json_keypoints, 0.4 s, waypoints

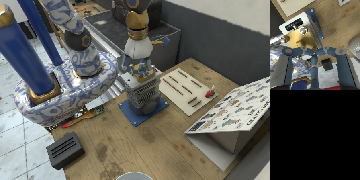R 175 -298 262, 1 1 -100, -81 -59 -1, 9, tips 0 -13 132, 11 6 132, -11 5 132. Base. Camera -60 -644 622, 35 58 -73, 83 -56 -4
{"arm": {"points": [174.1, -298.8, 381.8, 187.0, -289.4, 262.0, 163.4, -306.6, 261.7], "thumb": [0.0, -13.1, 132.3], "index": [11.2, 6.2, 132.4], "middle": [-10.7, 4.9, 132.3]}, "base": [0.0, 0.0, 0.000]}

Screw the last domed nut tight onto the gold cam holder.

{"arm": {"points": [174.9, -300.2, 381.7, 185.9, -298.9, 261.8, 165.9, -299.3, 261.6], "thumb": [0.0, -7.1, 128.6], "index": [3.6, 0.0, 126.4], "middle": [-2.3, 1.9, 126.8]}, "base": [0.0, -0.1, 0.000]}
